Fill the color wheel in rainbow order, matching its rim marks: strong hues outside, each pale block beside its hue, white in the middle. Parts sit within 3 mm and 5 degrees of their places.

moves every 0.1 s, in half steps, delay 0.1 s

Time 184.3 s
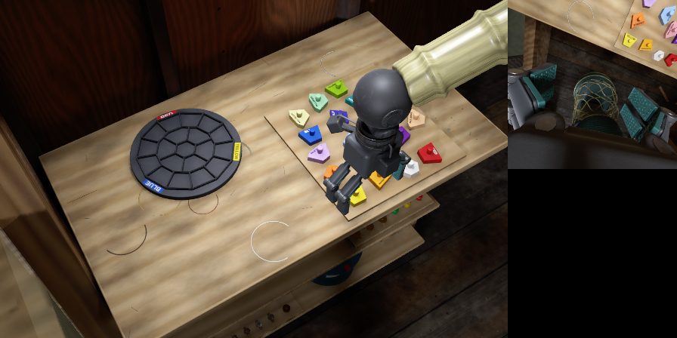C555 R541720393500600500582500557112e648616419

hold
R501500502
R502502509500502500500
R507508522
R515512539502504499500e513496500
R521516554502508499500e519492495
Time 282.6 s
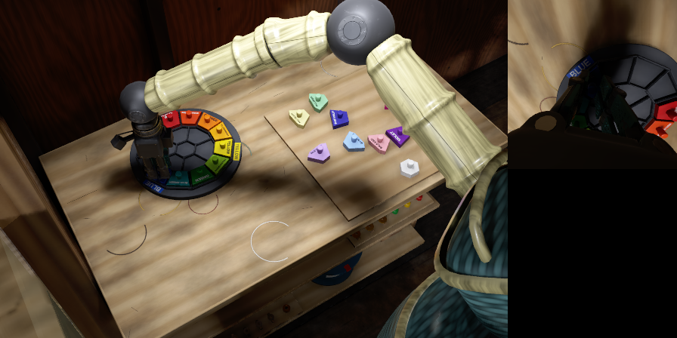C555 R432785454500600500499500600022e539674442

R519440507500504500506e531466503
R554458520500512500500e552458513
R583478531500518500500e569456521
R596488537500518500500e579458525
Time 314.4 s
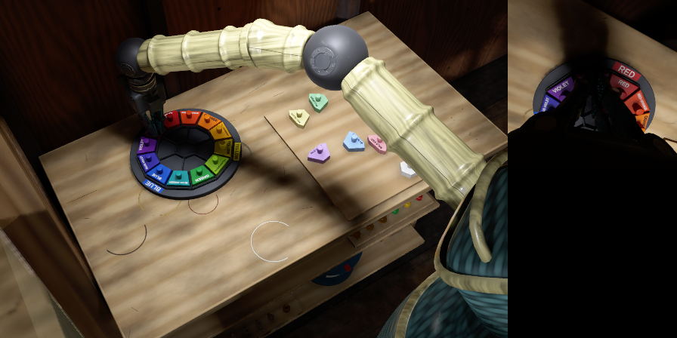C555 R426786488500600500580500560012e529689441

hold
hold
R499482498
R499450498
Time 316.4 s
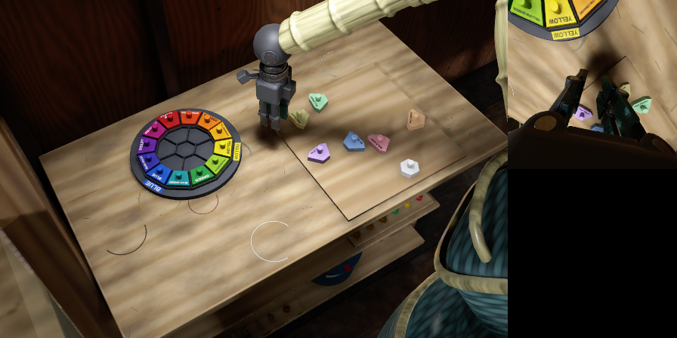C555 R508773481499600501543500590028e604649453

R607500491499482498500
R607502491499482498500
R607502491499482498500
R608504493499482498500e607506492
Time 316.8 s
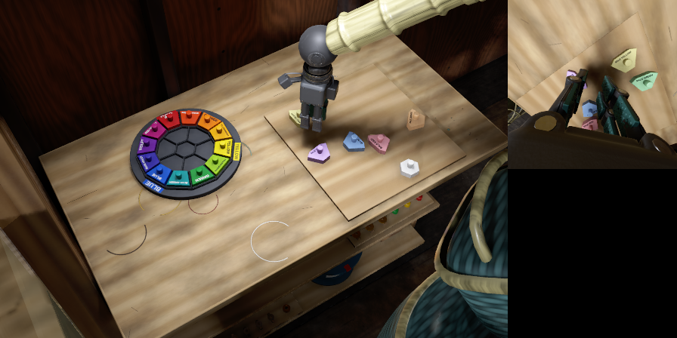C555 R531774479499600500530500595028e626647452

R608504493501482497500e610514489
R608506493501482497500
R603508492499482498500
R594508493499482498500
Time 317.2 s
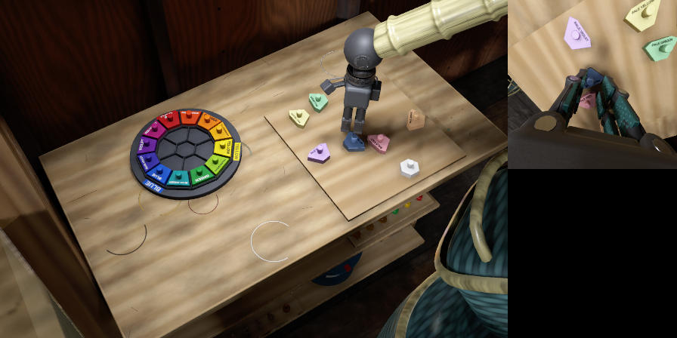C555 R555775477499600500516500599028e651651449

R576508495501486497500e578520484
R555508497501488497500e556518490
R532508498501492497500
R513504498
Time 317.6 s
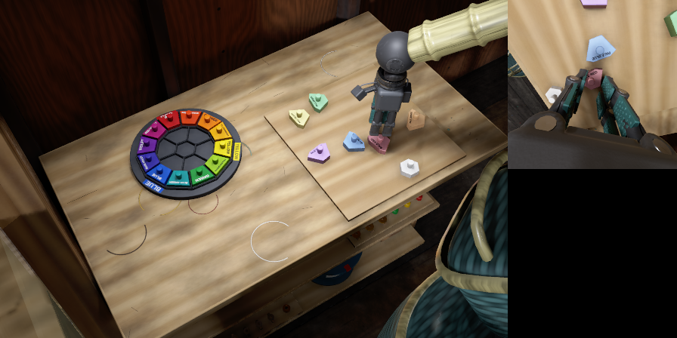C555 R567777476499600500507500600028e664655446

hold
hold
R498498501500500500500
R498510501
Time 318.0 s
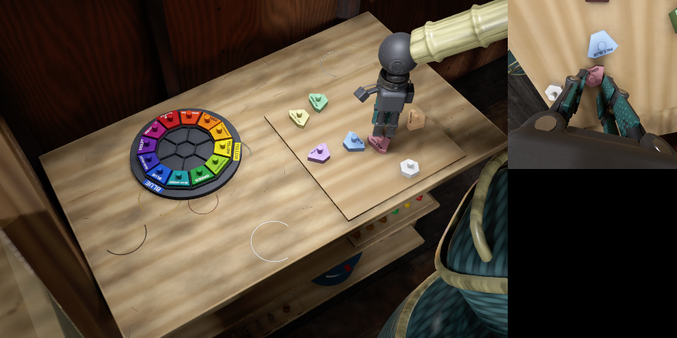C555 R568777477500600500507500600028e664655446

R500532500
R502546499
R500542500e488516518
R500530500
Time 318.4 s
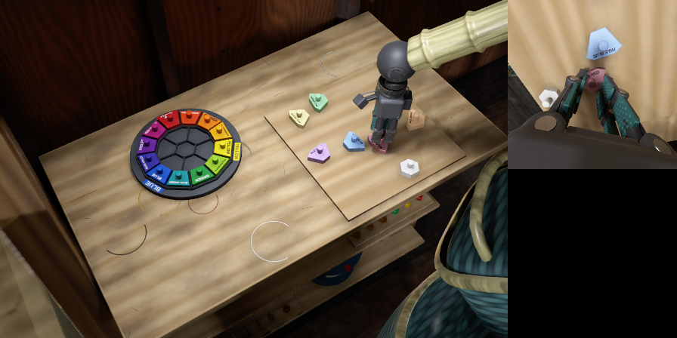C555 R568786477500600500507500600028e661657449

R500518500
R499510498
hold
hold
